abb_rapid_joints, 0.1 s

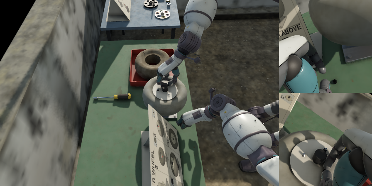R joints 133 36 -122 108 57 -41 79, 751 -24 171, -4 15 -99, 96 27 0, 0, tips 24 44 133, 27 68 136, 9 55 88. L joints 95 51 -96 123 26 -75 103, 641 137 33, 4 -13 -99, -96 -27 0, 6, tips 24 -39 133, 26 -77 136, 8 -54 93. Torso joints 426. Base. Camera 836 691 1043, 6 -60 -80, -100 -3 -4
T_ROB_R: MoveAbsJ [133.1,35.8,-121.6,108.4,57.1,-41.0,79.4], vmax, fine, tool0;
T_ROB_R: g_MoveTo 0.0;
T_ROB_R: Set_thumb [24.1,44.2,133.2];
T_ROB_R: Set_index [27.4,68.2,136.2];
T_ROB_R: Set_middle [8.9,54.7,87.8];
T_ROB_L: MoveAbsJ [95.1,51.2,-96.0,123.1,25.7,-75.2,102.9], vmax, fine, tool0;
T_ROB_L: g_MoveTo 5.9;
T_ROB_L: Set_thumb [24.2,-39.4,133.3];
T_ROB_L: Set_index [26.5,-77.0,135.6];
T_ROB_L: Set_middle [8.2,-54.3,93.3];
Set_torso [425.5];
Set_base [0.0,0.0,0.0];

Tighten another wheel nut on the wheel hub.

T_ROB_R: MoveAbsJ [132.0,34.6,-119.8,110.2,52.3,-51.3,93.6], vmax, fine, tool0;
T_ROB_R: g_MoveTo 0.1;
T_ROB_R: Set_thumb [25.1,51.2,130.2];
T_ROB_R: Set_index [29.3,59.2,131.2];
T_ROB_R: Set_middle [8.9,54.7,85.8];
T_ROB_L: g_MoveTo 6.4;
T_ROB_L: Set_thumb [24.2,-39.2,133.4];
T_ROB_L: Set_index [26.4,-77.1,135.7];
T_ROB_L: Set_middle [8.2,-54.2,93.6];
Set_base [0.0,-0.1,0.0];
